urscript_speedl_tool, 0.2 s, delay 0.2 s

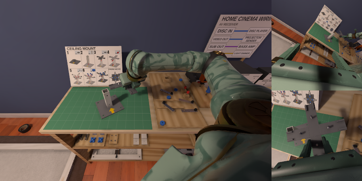R -33 342 409, -22 86 45, 90 0 45, 35. L -420 213 -151, 1 49 87, 93 -32 17, 110. Base. Head -40 43. Camera 530, 0 68 74, 100 0 0

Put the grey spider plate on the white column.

speedl(in_tool([0.008, -0.093, -0.013, 0.03, -0.01, -0.06]), a=5) # right
rq_move(196) # right
speedl(in_tool([0.000, 0.000, 0.000, 0.00, 0.00, 0.00]), a=5) # left
rq_move(0) # left
set_base([0.000, 0.000, 0.00])
set_head([0.00, 0.00])
